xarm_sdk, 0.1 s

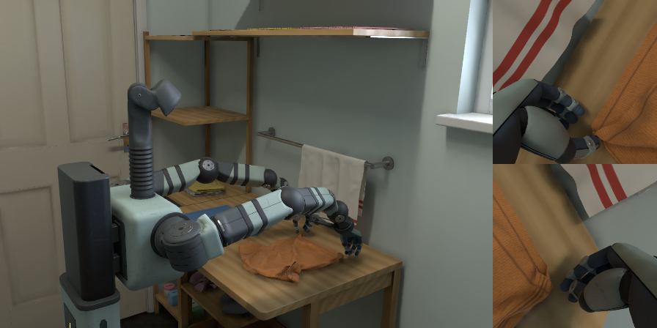R 715 -160 31, 0 -3 -100, 98 19 -1, 0, tips 12 50 96, 18 40 100, 4 36 96, -11 57 102. L 718 73 35, 0 1 -100, -98 22 0, 28, tips 13 -19 104, 18 -60 105, 3 -60 105, -10 -60 102. Base. Camera -437 -1176 726, 56 79 -25, 82 -58 1
right.set_servo_cartesian([715.0, -160.0, 31.1, -179.6, 1.5, 101.2])
right.set_gripper_position(0)
right.move_thumb(12.0, 50.5, 95.6)
right.move_index(17.9, 40.1, 100.0)
right.move_middle(4.0, 36.4, 96.3)
right.move_ring(-10.6, 56.9, 101.9)
left.set_servo_cartesian([718.0, 73.3, 35.0, 179.8, 0.4, -102.6])
left.set_gripper_position(296)
left.move_thumb(12.8, -19.2, 104.4)
left.move_index(17.6, -59.8, 105.2)
left.move_middle(3.1, -59.9, 105.2)
left.move_ring(-10.4, -60.3, 102.4)
base.move(0.0, 0.0, 0.0)

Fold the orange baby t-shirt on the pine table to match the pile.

right.set_servo_cartesian([711.5, -163.9, 49.2, -179.7, 1.5, 101.1])
right.set_gripper_position(334)
right.move_thumb(11.0, 16.8, 105.4)
right.move_index(20.9, 62.1, 105.0)
right.move_middle(2.1, 59.4, 104.9)
right.move_ring(-10.5, 60.8, 101.9)
left.set_servo_cartesian([715.1, 77.2, 53.2, 179.7, 0.3, -102.6])
left.set_gripper_position(315)
left.move_thumb(12.9, -17.7, 104.6)
left.move_index(17.6, -60.4, 105.2)
left.move_middle(3.2, -60.7, 105.2)
left.move_ring(-10.4, -60.8, 102.3)
